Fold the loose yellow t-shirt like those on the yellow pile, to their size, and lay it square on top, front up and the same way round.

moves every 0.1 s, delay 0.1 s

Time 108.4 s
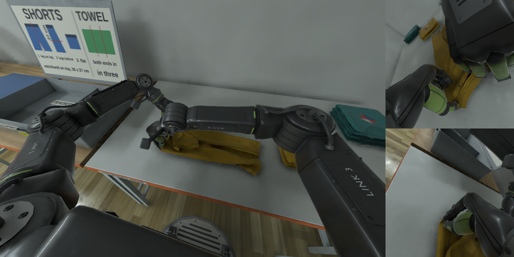C547 R467608329500600500420500559000t515538625i521552626m507553627r487548622l472549609e561554299 L478612357503600499404503528038t515480624i520427625m504427625r487427622l472424609e404568313

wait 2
Lt500495500i500505500m500504500r500505500l500505500
Li500506500
Lt500495500i500506500m500505500r500505500l500505500
Lt500495500i500506500m500504500r500505500l500505500
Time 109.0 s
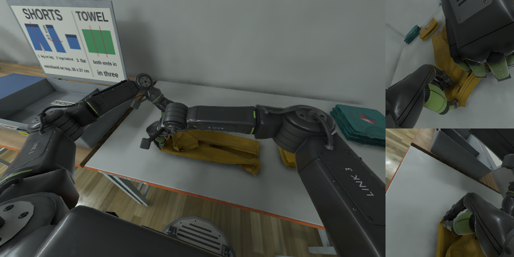C547 R467608329500600500420500559000t515538625i521552626m507553627r487548622l472549609e561554299 L478612357503600499404503528031t515476624i521430626m504430625r487431622l472429609e404568313

Lt500496500i500507499m500504500r500505500l500505500
Lt500496500i500507499m500504500r500505500l501505500
L500502499t500495500i500507500m500504500r500505500l501505500
Lt500495500i500505500m500504500r500505500l500505500
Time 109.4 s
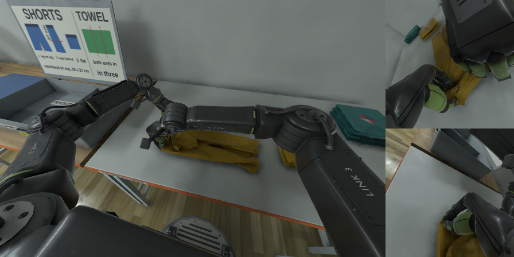C547 R467608329500600500420500559000t515538625i521552626m507553627r487548622l472549609e561554299 L478612357503600499404503528022t515472625i521436625m504434625r487436622l472434609e404568313

Lt500495500i500506500m500505500r500505500l500505500
Lt500494499i500508499m500505500r500505500l500505500
Lt500494499m500505500r500505500l500505500
Lt500494500i500508499m500505500r500505500l500505500
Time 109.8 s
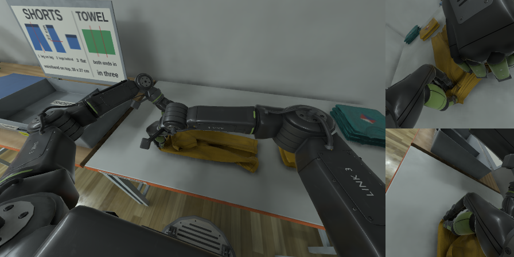C547 R467608329500600500420500559000t515538625i521552626m507553627r487548622l472549609e561554299 L478612357503600499404503528013t515468625i521441626m504439625r487442622l472441609e404568313

Li500501499m500505500r500505500l500505500
Lt500495500m500505500r500506500l500505500
Lt500493499m500506499r500506500l500505500
Lt500492499m500506500r501505500l500505500
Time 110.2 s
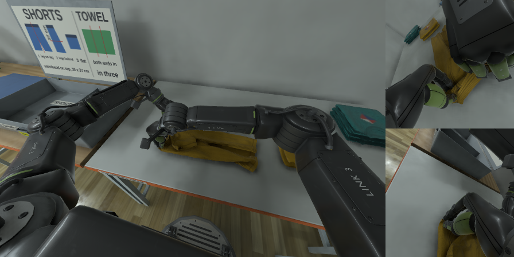C547 R467608329500600500420500559000t515538625i521552626m507553627r487548622l472549609e561554299 L478612357503600499404503528007t515464625i521442625m504443626r487449622l472447609e404568313

Lt500496499m500501499r501499500l500501500
Lt501484495i499508498m500505498r500498500l501499500
Lt503471488i499515495m500509496r500498500
Lt504464482i499519492m500511495l500499500
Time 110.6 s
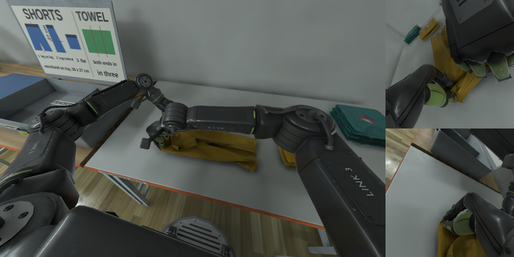C547 R467608329500600500420500559000t515538625i521552626m507553627r487548622l472549609e561554299 L478612357503600499404503528002t515461625i521443625m504444626r488450622l473449609e404568313

Lm501511495
Lm501511495r500501500l500501500
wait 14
R501496499 L500499499
R502494499 L501495499500500500500
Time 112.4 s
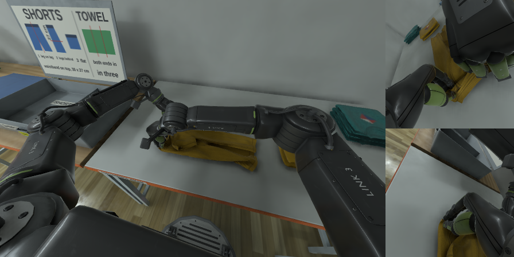C547 R467608329500600500420500559000t515538625i521552626m507553627r487548622l472549609e561554299 L478612357503600499404503528000t515460625i523444625m503444626r488451622l473449609e404568313

R502491499499500500500 L502491499500500499500i497518492
R502489498499500499500 L502486498
R502487498 L502483498500500499500e500491502
R502486498499500499500 L502482499500500498500
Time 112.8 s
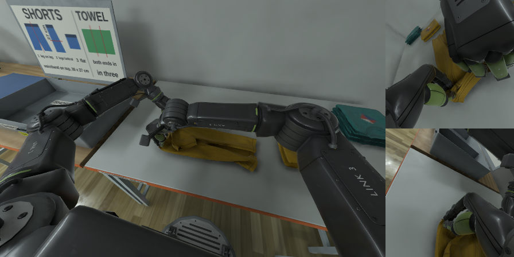C547 R468605329501600499420501559000t515538625i521552626m507553627r487548622l472549609e562552299 L479609357504600499404504528000t514459624i519443625m503445626r488451622l473449609e404567313

R502486498 L502483499
R502488499499500499500 L502485499499500499500
R502490499 L502487499
R501492499 L502490499500500499500
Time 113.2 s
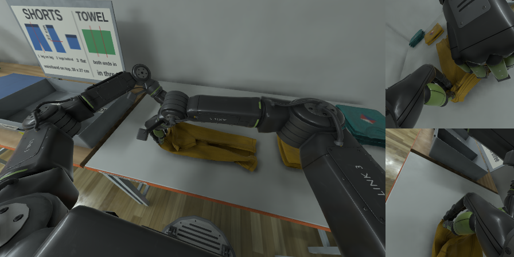C547 R469600328502600498420503559000t515538625i521552626m507553627r487548622l472549609e562549299 L479603357506600498404506528000t514459624i518443625m503445626r488451622l473449609e404564314

hold
R501498498
hold
R501499499
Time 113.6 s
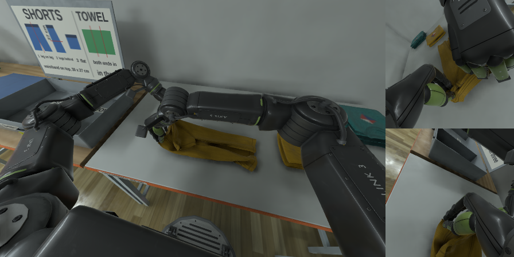C547 R469598328502600498420503559000t515538625i521552626m507553627r487548622l472549609e562548299 L480600357507600498404507528000t514459624i518443625m503445626r488451622l473449609e404564314

R501498499 L501498499
R502494499500500499500 L502494499
R504490498 L505490498500500499500
R507485497 L508486497499500498500
R510480497499500499500 L510483497499501497500
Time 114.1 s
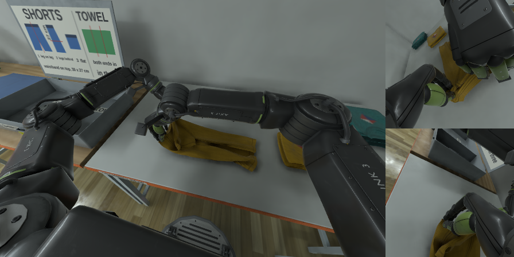C547 R470595328503600498420504559000t515538625i521552626m507553627r487548622l472549609e562546298 L481598357508600498404508528000t514459624i518443625m503445626r488451622l473449609e405563314

R512478497 L511480497
R513478496499500499500e507483497 L512480496499500498500
R514479496499500499500e509477495 L514481495499500498500
R514480496 L514482495500500498500
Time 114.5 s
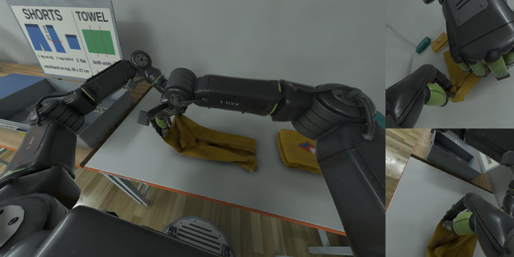C547 R475586327505600497420506559000t515538625i521552626m507553627r487548622l472549609e566541297 L486590356512599496405512528000t514459624i518443625m503445626r488451622l473449609e407562316

R515482495 L515483496
R516484495 L515485496500500499500
R517486496 L516487495
R517487495 L516488495
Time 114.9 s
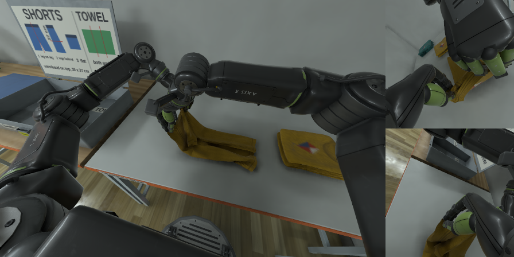C547 R481579325505600496420506559000t515538625i521552626m507553627r487548622l472549609e571535295 L492583354513599496405514529000t514459624i518443625m503445626r488451622l473449609e410560318

R518488494500501500500 L517489495
R520488493 L518489494500500501500e511493506
R521488493500501500500 L519489494e511490506
R522489493 L520490494501500502500e513493506
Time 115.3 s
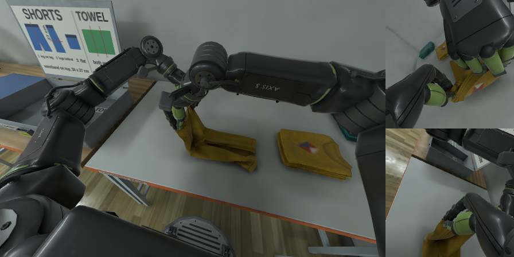C547 R489574323505600496420506560000t515538625i521551626m507553627r487548622l472549609e579532293 L500579352513599496405513529000t514459624i518443625m503445626r488451622l473449609e415557321

R523490493500501501500 L520490494501499502500e515493507
R524491493501502501500e521504492 L520491494501500502500
R524492493 L520493494501500502500
R523492493501501501500 L521493493501500502500
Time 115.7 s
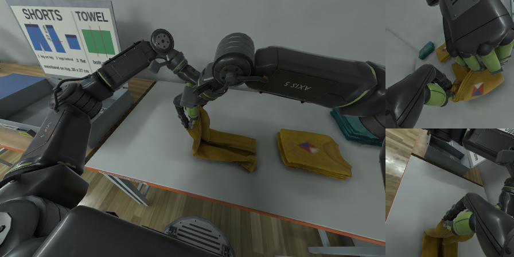C547 R499570321504600497421504562000t515538625i521551626m507553627r487548622l472549609e588532289 L508575350510599497405510529000t514459624i518443625m503445626r488451622l473449609e421554323

R524494492501501501500 L521494493501500503500
R524496492500502501500 L521495493501500503500
R523497492500502501500 L521497494501500502500
R522499493501501501500 L520499494501500502500
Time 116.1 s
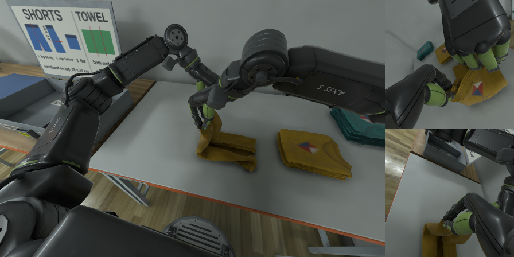C547 R509569318502600498423503564000t515538625i521551626m507553627r487548622l472549609e597534284 L517573348506600498404506529000t514459624i518443625m503445626r488451622l473449609e428551326

R522500493501501501500 L520501494501500503500
R523502493501502501500 L521501493501500503500
R524504492501502501500 L521502493501500503500
R523505492501502501500 L521503494501499504500
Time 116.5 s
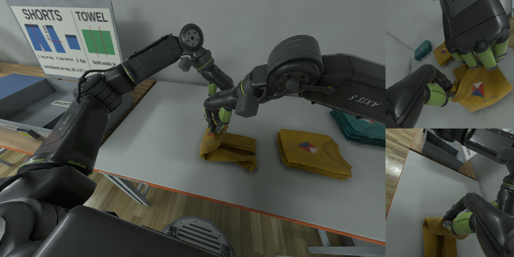C547 R519569315500600500424500565000t515538625i521551626m507553627r487548622l472549609e606536277 L525574345501600499404502529000t514459624i518443625m503445626r488451622l473449609e436550328

R522505492501502501500 L521504494501499504500e521494502
R522506492501503501500 L521505493502500504500e521493501
R522507493501503502500 L520506493502500504500e519495500
R521508493501502502500r501498499 L519506494502500504500
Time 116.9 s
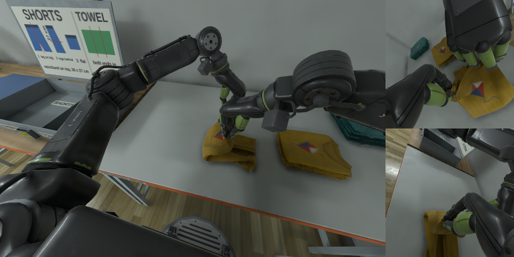C547 R528572312498600502427497568000t515538625i521551626m507553627r487549622l472549609e615540269 L534577343495600501404495528000t514459624i518443625m503445626r488451622l473449609e445547329

R520508493501502501500 L518505495501500503500
R520509493501503501500 L517507494501500503500
R519509493501503501500 L516508494501500504500
R517511493501502501500 L515509495502500504500
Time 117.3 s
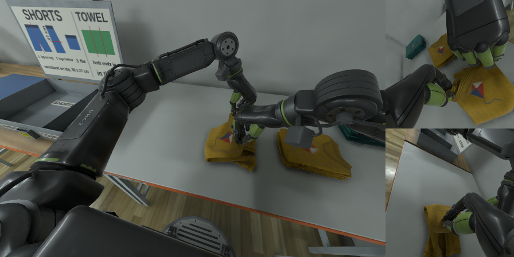C547 R537577310496600504429494571000t514538625i521551626m507553627r487549622l472549609e622545260 L542580341489599503405489528000t514459624i518443625m503445626r488451622l473449609e454546328

R516513494501502501500 L514510495502500503500
R516515494501503501500 L514511495501500503500
R515515495501503501500 L512512496501500504500
R513514495501502501500e509507479 L511511496501500503500
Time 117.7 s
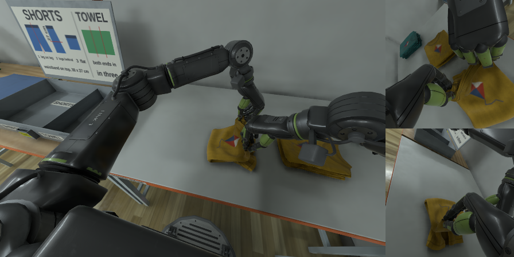C547 R545583307494600506432492573000t514538625i521551626m507553627r487549622l472549609e627549250 L549585339484599504406483528000t514459624i518443625m503445626r488451622l473449609e462546328

R509512496501502501500e506503483 L508509497501500502500
R506509497501502500500e505503489 L505506498501500502500e507500497
L501503499
R500499499
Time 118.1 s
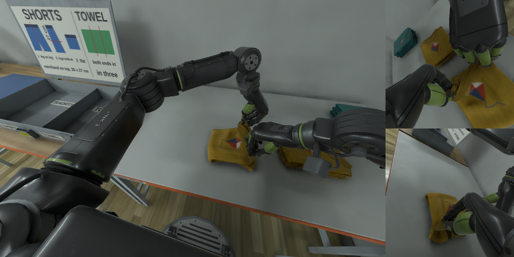C547 R549587306493599508434490575000t514538625i521551626m507553627r487549622l472549609e630552243 L552589338480598506406479528000t514459624i518443625m503445626r488451622l473449609e467547327

R499500499500500500500
hold
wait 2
R498499499
R497499499 L498499500
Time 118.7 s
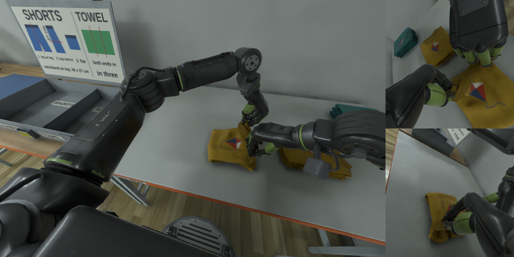C547 R549588306493599508434490574000t514538625i521551626m507553627r487549622l472549609e630552243 L552589338480598506406479528000t514459624i518443625m503445626r488451622l473449609e467547326

hold
hold
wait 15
R501501499 L501500499501500501500
R504502498501501501500 L504502498501500502500
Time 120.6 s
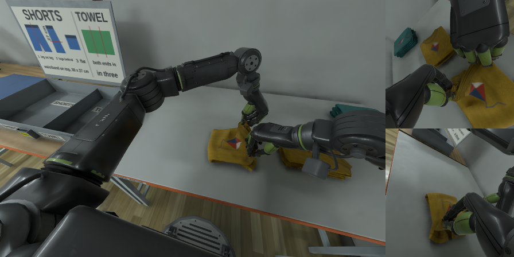C547 R549588306493599508434490575000t514538625i521551626m507553627r487549622l472549609e630552243 L552589338480598506406479528000t514459624i518443625m503445626r488451622l473449609e467547327

R507504497 L507503497501500504500
R509506496501501501500 L509504497502500506500
R509508495501502501500 L510506496502500506500
R509509496502502501500 L511507496502500506500
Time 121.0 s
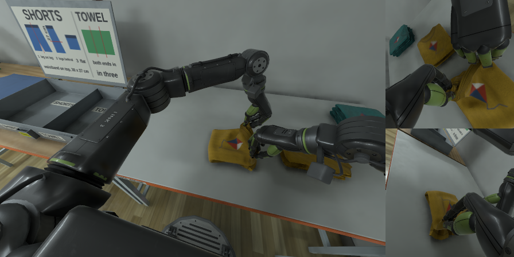C547 R552590305492599509435488575000t514538625i521551626m507553627r487549622l472549609e631553238 L555591337474596507408473527000t514459624i518443625m503445626r488451622l473449609e473546325

R508509496502501501500 L510508497502500507500
R508509496501501501500 L509508497503500507500
R507510496501502502500 L509508497503500506500
R507511497502502502500 L508508497502500506500
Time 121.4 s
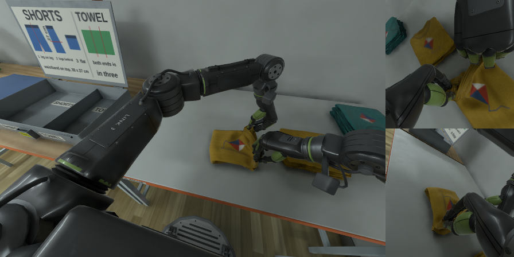C547 R556594304490599512437485576000t514538625i521551626m507553627r487549622l472549609e632555231 L559594336464593510411463526000t514459624i518443625m503445626r488451622l473449609e483546321

R506511497 L508509497502500507500
R506511497501501501500 L507510497502500507500
R505511497502502501500 L506510497502500506500
R504511497 L505509498502500505500
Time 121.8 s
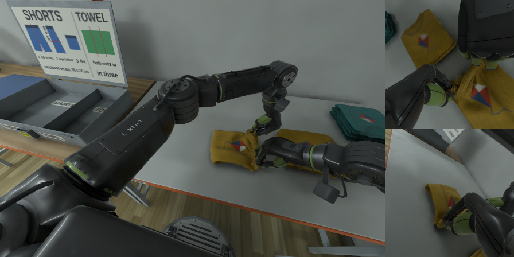C547 R559599303488598514439482577000t514538625i521551626m507553627r487548622l472549609e633557226 L563599335455588513415453525000t514459624i518443625m503445626r488451622l473449609e493547315

R502509498501501501500 L504507498502500504500
R501506499 L502505498501501503500
R500503499
hold
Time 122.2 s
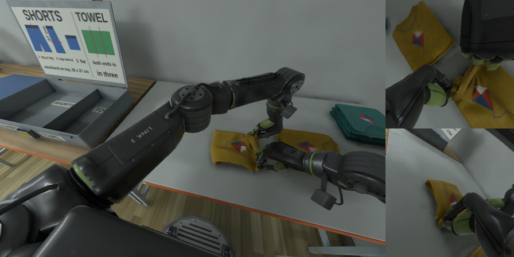C547 R560604303487598516440479578000t514538625i521551626m507553627r488548622l472549609e633558223 L564602335449585515419447525000t514459624i518443625m503445626r488451622l473449609e500548310

hold
hold
Rt506537481i498480491l500501500
Rt504526488i499489495m498493495r499505501l498506501 Lt504478490i502511496m501504497r499495500l499495501
Rt502502497i500507499m498507498r499513501l498515501 Lt502501498i502496499m501492499r500487500l499489501
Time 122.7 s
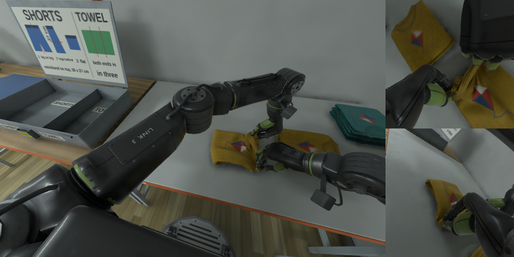C547 R560604303487598516440479578000t514538625i521551626m507553627r488548622l472549609e633558222 L564602335449585515419447525000t514459624i518443625m503445626r488451622l473449609e500548310

Rt501486500i500517501m497516499r499525502l499521501 Lt501517500i503487500m501489499r500483500l499480500
Rt502482500i499520500m498516500r500520500 Lt500520500i501485500m500487500r500481500l500482499
Ri500516500m499513500r501511499l501509499 Lt500520501i501487501m500488501r500488500l501489499
Rt500493500i500507499m500505500r501504498l502506499 Lt500508500i500495500m500493500l501495499
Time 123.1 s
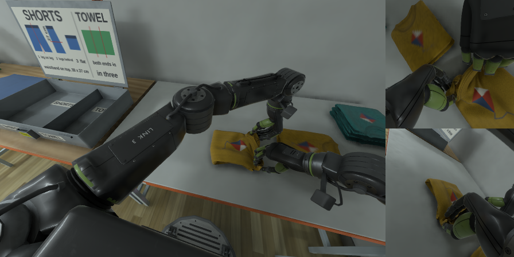C547 R561604303487598516440479578022t515529625i521565626m504567626r486568623l471568610e633558222 L564602335449585515419447525022t515471624i521433625m504435625r487434622l472431610e500548310

Lt500501500m500498500
Li500501500
Rt500501500i500499500 Li500501500l500499500
hold
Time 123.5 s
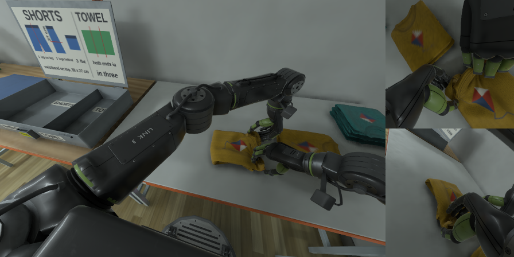C547 R561604303487598516440479578034t515522625i521571625m504572626r487572621l473574609e633558222 L564602335449585515419447525034t515478624i521428625m504429625r487428622l472426609e500548310

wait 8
R502500499499502499500 L502499498500500497500
R506501498498503498500 L505499497499500494500
R509500497497504497500 L508499496498499492500
R511500496496506497500 L511498496497499490500
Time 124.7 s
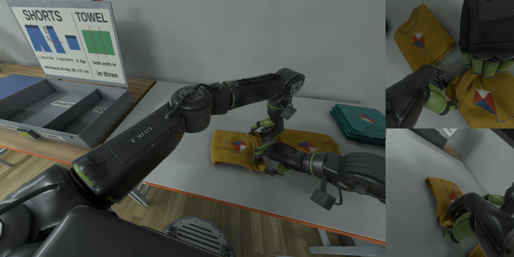C547 R562605302489598515442481579034t515522625i521571625m504572626r487572621l473574609e633558222 L566602334453587514417451525034t515478624i521429625m504429625r487428622l472426609e499549311

R512499496495506497500 L513497495496500487500
R513497496495506496500 L514497495496500486500
R513495496495507496500e500498496 L513496495496500486500e490503508
R511492496495507497500e500494498 L512493495496500486500
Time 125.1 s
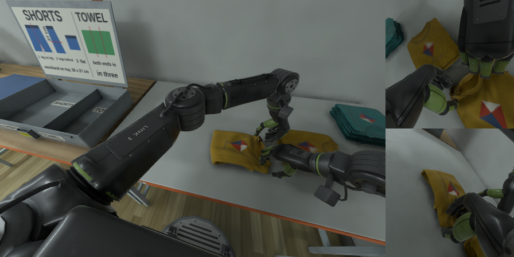C547 R568604301495599509449489585034t515522625i521571625m504572626r487572621l473574609e633557220 L573602332469594509409467527034t515478624i521429625m504429625r487428622l472426609e495551314

R506488498495508497500 L507489498496500487500
R501484501495509497500 L501486501497501489500
R497479504495511497500 L496480504497502491500
R496475505496512498500 L494475505498502493500e488490506
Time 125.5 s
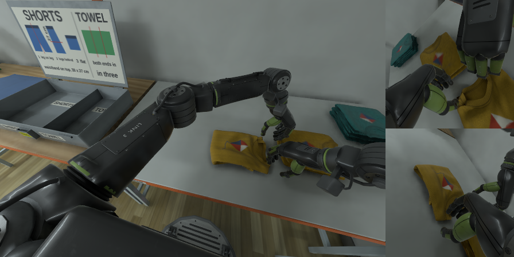C547 R571600300499600502459498591034t515522625i521571625m504572626r487572621l473574609e633554222 L577598332487599504405486529034t515478624i521429625m504429625r487428622l472426609e489552318

R494476505497512499500 L494476506498502494500e490486504
R494480504498512499500 L492480506499503496500e492487503
R493483503499512499500 L489484507499503497500e492490504
R491485503500512499500 L486486508499502497500e489492506
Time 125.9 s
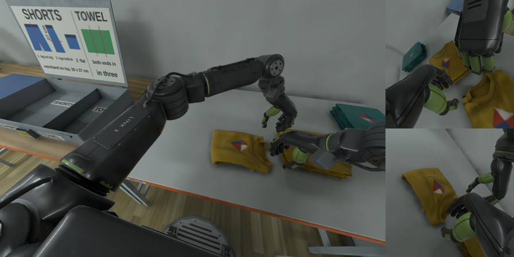C547 R570590302501600497477503597034t515522625i521571625m504572626r487572621l473574609e632551231 L575589334496600502406495532034t515478624i521429625m504429625r487428622l472426609e484547320

R489487504501512500500 L482489508499501498500
R489488504501511500500 L479489508499501498500
R489489503500511499500 L477491509500502499500
R489492502500510499500 L477494509500502499500
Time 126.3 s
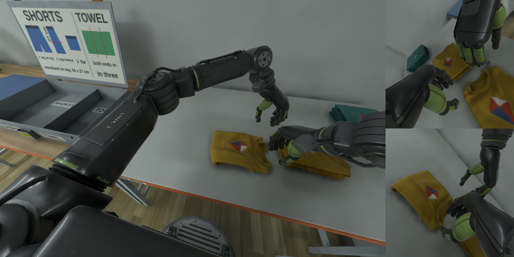C547 R566586303500600497494503600034t515522625i521571625m504572626r487572621l473574609e631549239 L569585338499600500406499535034t515478624i521429625m504429625r487428622l472426609e477545323

R490495502500508500500 L481496507
R493497501500506500500 L485497505
R496498500 L492498502
R498498499500501500500 L497499500500501500500
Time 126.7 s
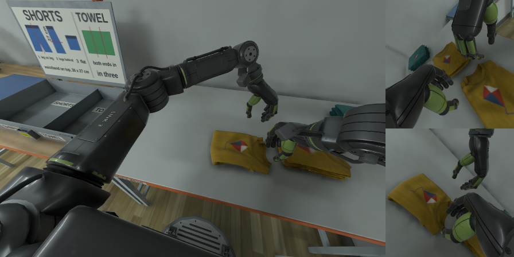C547 R563584304500600497507503600034t515522625i521571625m504572626r487572621l473574609e628547247 L561583341500600500407500536034t515478624i521429625m504429625r487428622l472426609e470546326

hold
hold
R495499501500497500500t500494500i500506500m500505500r500505500l500505500 L495499500r500503500l500503500
R490499502500494500500r500506500l500506500 L491499500500499500500t500494499i500503500m500501500
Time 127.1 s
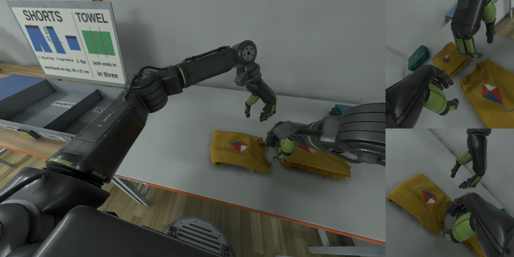C547 R562583304499600497508503600034t515522625i521571625m504572626r487572621l473574609e628546248 L560583342500600500407500537034t515478624i521429625m504429625r487428622l472426609e470546326

R486500502501490500500m500505500r500505500 L488499501t500497500m500502500l500502500
R484500502501488499500i500502500 L485500502500499500500t500492499i500504500e487498503
R482501503501486500500 L484501502500499500500t500502500i500499500m500500501
R480501504501485500500 L483502501500499500500t500494499i500503499m500502499
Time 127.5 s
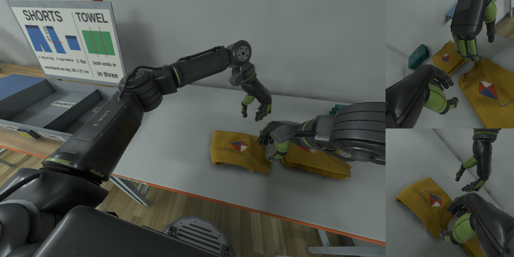C547 R558583306500600498495502600045t515517625i521577625m504577626r487578621l473580609e627547250 L556583342500600500407500536028t515474624i521432625m504430625r487431622l472429609e465546327

R480501504501485500500 L483502501500499500500t500503501i500499500m500501500
R479502504501485501500 L483503501500498500500
R479503504501485501500 L484504501
R479503504501485501500 L485505501
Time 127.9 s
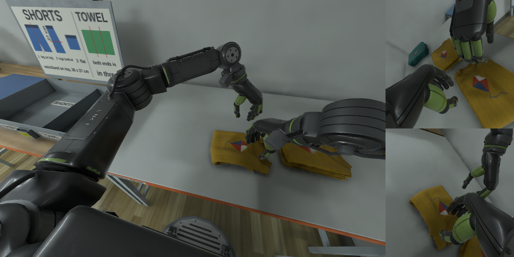C547 R549584308500600499472501596046t515517625i521577625m504577626r487578621l473580609e625548255 L549585343500600500406500534026t515473624i521432625m504431625r487431622l472429609e458547328

R480503504501484500500 L485505501500499500500
R480503505501485500500 L486504500
R479505505500485500500 L486505499500499500500
R479506505500485500500 L486506499500498500500
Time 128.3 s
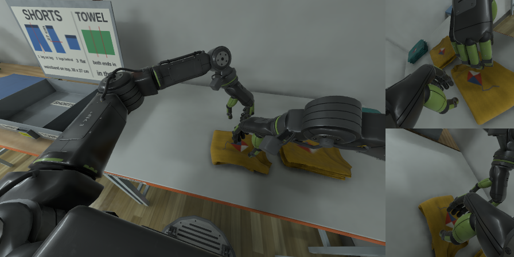C547 R541586310500600500451500587046t515517625i521577625m504577626r487578621l473580609e622550261 L543587344500600500405500533028t515475624i521431625m504431625r487431622l472429609e451548329

R479507505500485500500 L487507499
R479508505500485501500 L487508499499499500500e488502500
R479511505500484501500 L488510499499499499500
R479512505500485500500 L488511499500499499500
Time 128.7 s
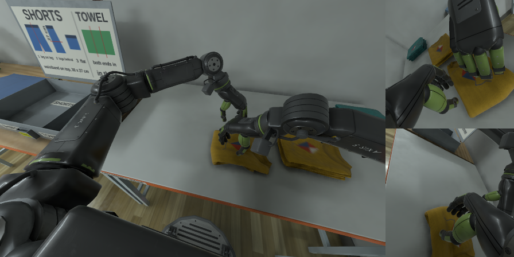C547 R532590313500600500432500573046t515517625i521577625m504577626r487578621l473580609e618553267 L538591344500600500405500531028t515475624i521431625m504431625r487431622l472429609e445551329

R480513504500486500500 L489512498500499500500
R482512504501487500500 L491510497500499500500
R486510503501489500500 L493508498500499499500
R489506502500492500500 L495506498
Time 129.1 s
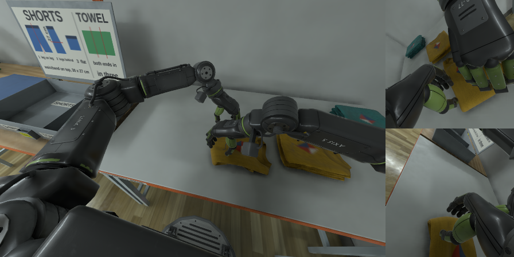C547 R524596315500600500418500557046t515517625i521577625m504577626r487578621l473580609e613557273 L533596343501600500404501529028t515475624i521431625m504431625r487431622l472429609e440554328

R494503500
hold
R500499499
hold
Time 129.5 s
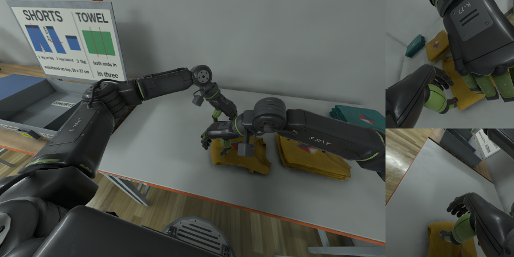C547 R521598316500600500414500551046t515517625i521577625m504577626r487578621l473580609e611559276 L532598343502600499404502529028t515475624i521431625m504431625r487431622l472429609e438555328

L499499499
L499499499
R500500499 L499501499
R501503500500500499500 L498503500
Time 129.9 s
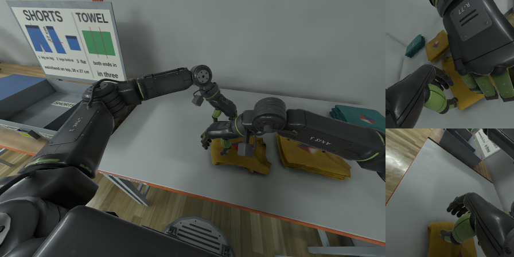C547 R521598316500600500414500551046t515517625i521577625m504577626r487578621l473580609e610559276 L532598343502600499404502529028t515475624i521431625m504431625r487431622l472429609e438555328

R501507500499501498500 L497507501
R500510500498501498500 L497510502
R500512500498501498500 L497513501
R500513500499501497500 L498514501
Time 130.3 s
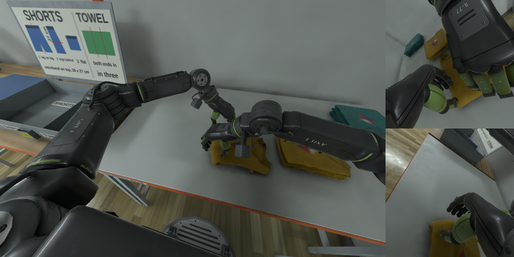C547 R521602316503600498415503552046t515517625i521577625m504577626r487578621l473580609e610560276 L531602344502600499404502529028t515475624i521431625m504431625r487431622l472429609e437557328

R500513499 L499514500
R500513499499500499500 L499513499
R500511499499500499500 L500511499
R500508499e499500501 L500509499e499501500
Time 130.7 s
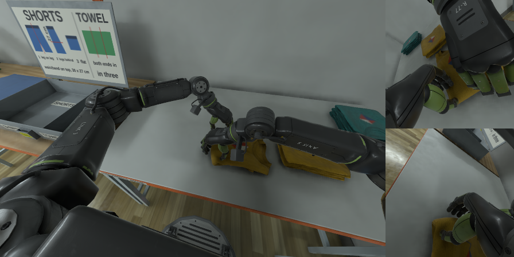C547 R521608316505600496415506552046t515517625i521577625m504577626r487578621l473580609e609562277 L531609344502600499404502529028t515475624i521431625m504431625r487431622l472429609e437560328

R500505499 L500506499
hold
hold
R500500499
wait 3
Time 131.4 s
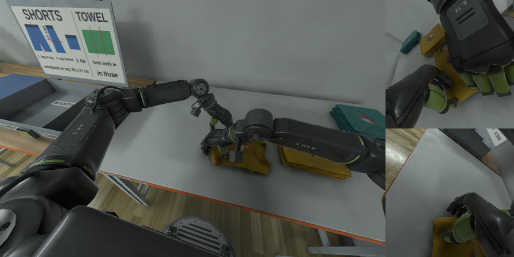C547 R522609316506600496415507552046t515516625i521577625m504577626r487578621l473580609e609562277 L531610344502600499404502529028t515475624i521431625m504431625r487431622l472429609e437560328

R500500499
Rt500500499
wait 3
R500500499 L500501499
R500501499t501500501
R500501499 L500501499
